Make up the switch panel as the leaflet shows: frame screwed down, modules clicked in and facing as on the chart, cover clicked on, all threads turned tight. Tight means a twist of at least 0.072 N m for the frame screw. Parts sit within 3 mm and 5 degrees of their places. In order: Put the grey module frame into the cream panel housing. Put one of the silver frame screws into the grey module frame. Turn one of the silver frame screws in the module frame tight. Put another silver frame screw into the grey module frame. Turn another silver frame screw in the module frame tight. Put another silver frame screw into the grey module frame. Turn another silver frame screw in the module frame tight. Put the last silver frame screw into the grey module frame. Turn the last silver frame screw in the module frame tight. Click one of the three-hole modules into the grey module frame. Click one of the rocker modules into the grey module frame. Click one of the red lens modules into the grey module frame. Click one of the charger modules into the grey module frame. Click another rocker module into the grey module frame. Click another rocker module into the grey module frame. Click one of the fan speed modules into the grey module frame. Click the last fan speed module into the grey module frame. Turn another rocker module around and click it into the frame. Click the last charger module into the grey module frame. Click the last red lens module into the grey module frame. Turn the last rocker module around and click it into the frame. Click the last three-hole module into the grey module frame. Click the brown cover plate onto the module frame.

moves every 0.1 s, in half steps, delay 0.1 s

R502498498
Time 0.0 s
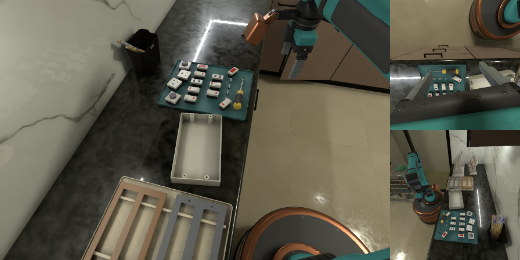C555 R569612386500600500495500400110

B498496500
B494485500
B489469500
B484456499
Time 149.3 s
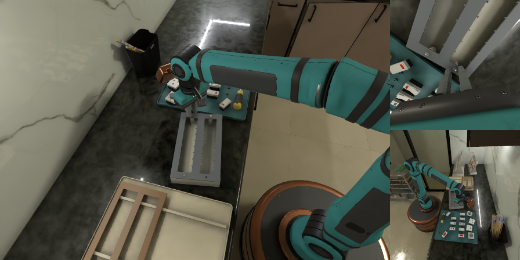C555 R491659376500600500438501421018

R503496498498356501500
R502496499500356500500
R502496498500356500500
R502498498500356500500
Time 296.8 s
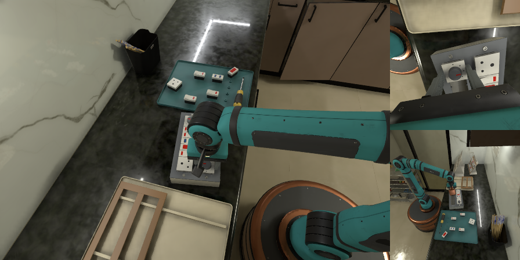C555 R504660322500600500401500510049

hold
hold
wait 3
R502470500
R501442506
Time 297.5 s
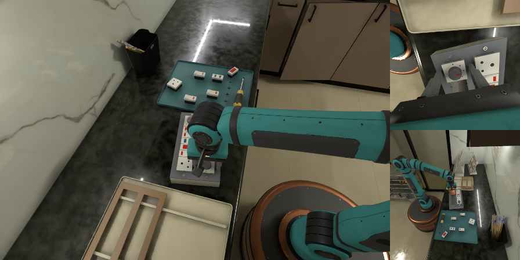C555 R504660322500600500401500510062

R495424535
R489426569500502500500
R480448603500504500500
R476470623500508500500
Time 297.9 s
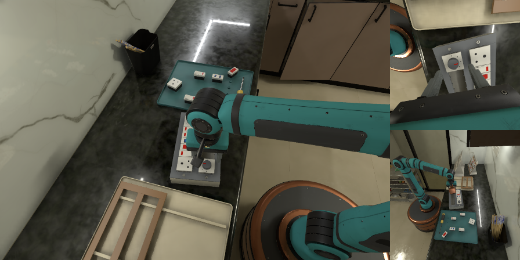C555 R503649328500600500401500510062

R476488633500508500500
R477496640502510500500
R476498640502510500500
R476498641502510500500
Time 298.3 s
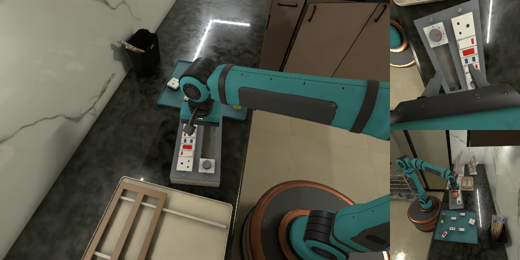C555 R498647349500600499401500515062

R476498640502510500500
R478498640502510500500
R478498639502510500500
R477500637502510500500
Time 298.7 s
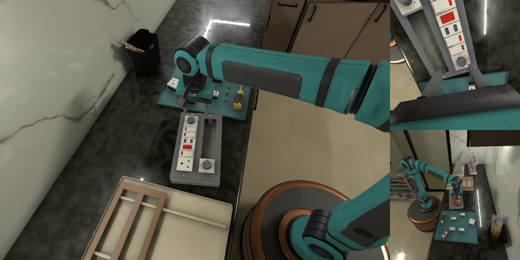C555 R494647372500600500402500521062

R476504634502510500500
R476512627
R481524606500506500500
R486538580
